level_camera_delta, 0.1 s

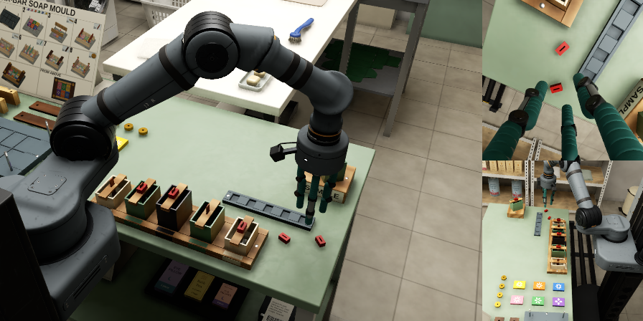R 174 749 753, -1 100 0, -72 0 69, 43. Base. Camera 847, 2 63 77, 100 -3 0

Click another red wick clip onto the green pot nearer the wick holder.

R534536494501493498500
